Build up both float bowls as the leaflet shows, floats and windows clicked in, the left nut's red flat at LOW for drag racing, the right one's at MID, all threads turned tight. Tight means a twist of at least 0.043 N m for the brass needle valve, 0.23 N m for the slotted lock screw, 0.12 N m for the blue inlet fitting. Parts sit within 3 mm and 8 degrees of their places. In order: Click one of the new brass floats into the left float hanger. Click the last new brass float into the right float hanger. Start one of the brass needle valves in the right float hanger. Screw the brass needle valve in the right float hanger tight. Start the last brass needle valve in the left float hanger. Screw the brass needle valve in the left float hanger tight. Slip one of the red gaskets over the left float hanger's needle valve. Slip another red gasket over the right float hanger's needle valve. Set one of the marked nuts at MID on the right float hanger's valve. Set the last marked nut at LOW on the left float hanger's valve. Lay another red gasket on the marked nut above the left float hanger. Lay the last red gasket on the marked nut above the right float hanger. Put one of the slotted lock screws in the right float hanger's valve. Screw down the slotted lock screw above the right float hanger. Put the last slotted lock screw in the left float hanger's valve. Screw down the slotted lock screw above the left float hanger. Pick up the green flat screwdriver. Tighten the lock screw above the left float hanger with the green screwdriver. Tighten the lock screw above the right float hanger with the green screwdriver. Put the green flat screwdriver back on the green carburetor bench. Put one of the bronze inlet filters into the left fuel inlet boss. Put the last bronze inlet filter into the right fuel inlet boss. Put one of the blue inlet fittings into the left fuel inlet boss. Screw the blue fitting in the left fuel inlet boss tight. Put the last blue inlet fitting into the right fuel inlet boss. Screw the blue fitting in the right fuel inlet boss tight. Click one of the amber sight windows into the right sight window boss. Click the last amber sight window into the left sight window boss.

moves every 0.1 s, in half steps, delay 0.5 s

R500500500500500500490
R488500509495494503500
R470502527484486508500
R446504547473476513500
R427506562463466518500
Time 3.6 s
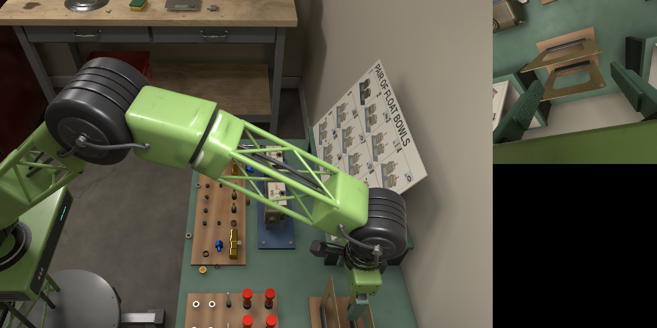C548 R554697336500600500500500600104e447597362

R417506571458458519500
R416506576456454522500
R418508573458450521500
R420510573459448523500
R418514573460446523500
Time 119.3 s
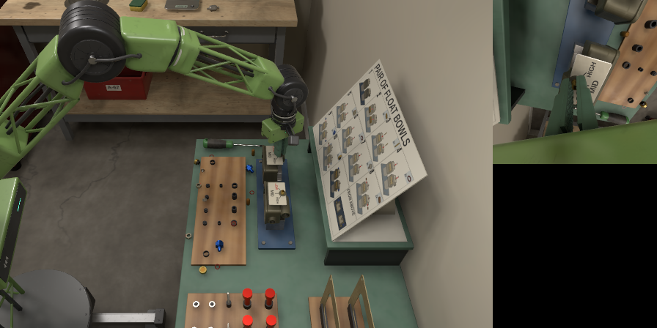C548 R527716448499600496411497455008e425605425

R502500506500580496500
R502500506500580496500
R502500506500582496500
R502500506500582494500
R502500504500580494500
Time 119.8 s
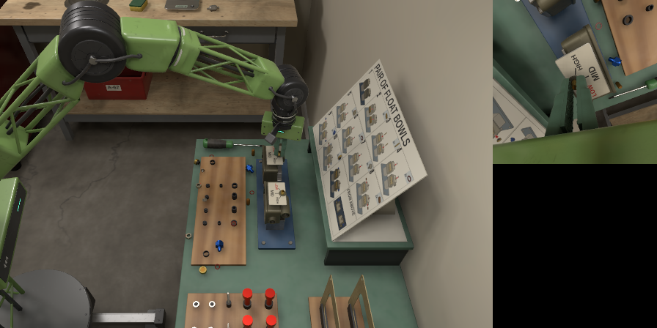C548 R526716448498600496405500530008e425606425

R502500504500580496500
R502500504500580496500
R502500504500580494500
R502498504498580494500
R502498504498580496500
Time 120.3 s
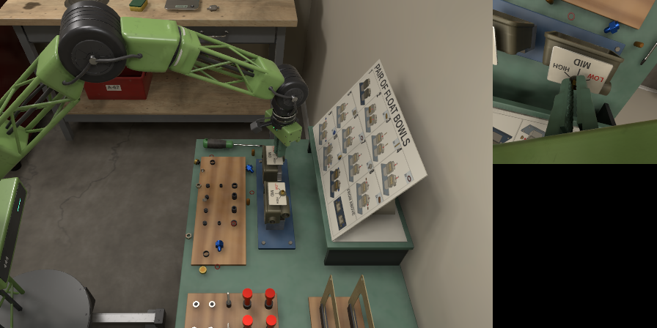C548 R526716448499600496453503588008e425606425

R502498504500580496500
R502498504500582496500
R502498504500582496500
R502498504500580496500
R502498502498580496500
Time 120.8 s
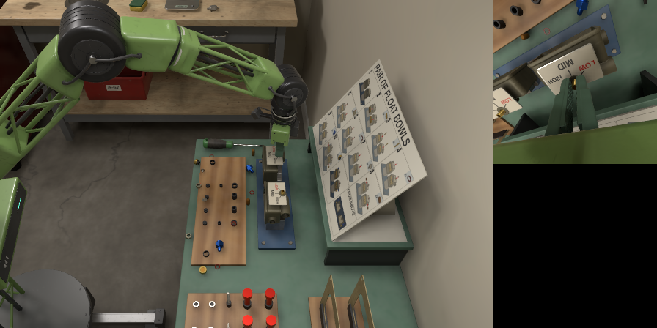C548 R526716448499600495528505596008e425605425

R502498502498580496500
R502498504500580496500
R502498504500580496500
R502498502500582496500
R502498502500582496500
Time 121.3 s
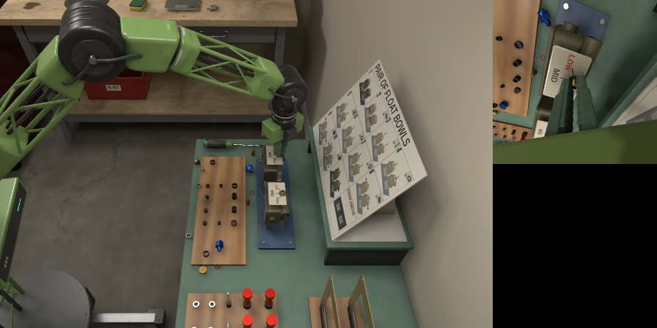C548 R526716449499600496583503556008e425605425

R502498502498580496500
R500498502498580496500
R500498504500580494500
R500498502500580496500
R500498502500570496500
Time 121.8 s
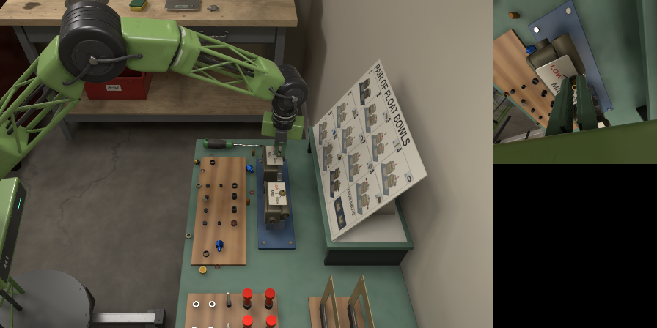C548 R526716449498600496597500474008e425606425

R500498502500540498500
hold
hold
R500500500
hold
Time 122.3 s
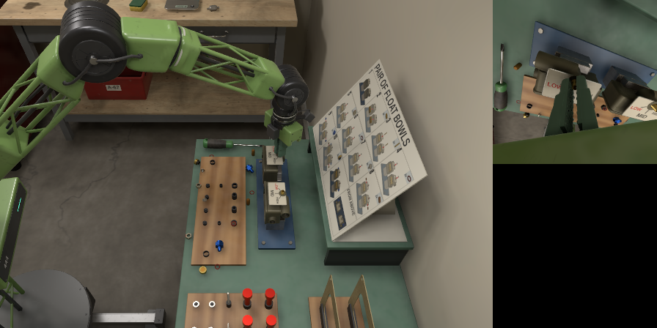C548 R527716449498600496553498415008e425606425

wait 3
R500500500500500500510
R500500500500500500508
hold
hold
R500500500502494500500
R498500502504482498500
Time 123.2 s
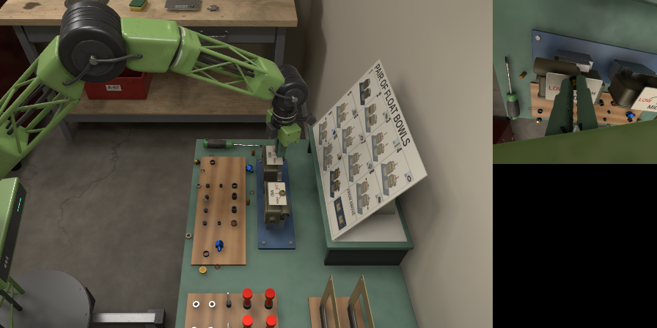C548 R527716449499600496543497410008e425606425

R498498502506462498500
R500498502504438500500
R502500500502424500500
R500500500500422500500
R500498498500422500500
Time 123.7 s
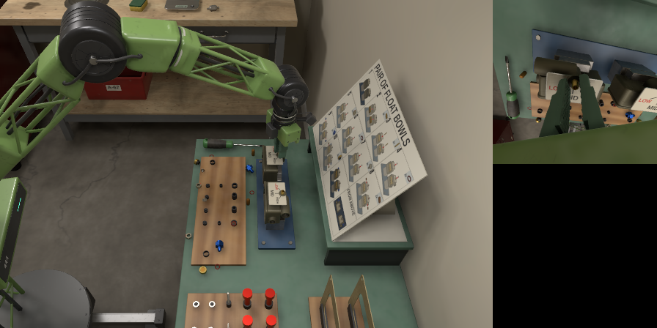C548 R527716449499600497545498411016e425606425

R500500500500420500500
R500502500500420502500
R500500500500422502500
R500500500500422500500
R500498500500422500500
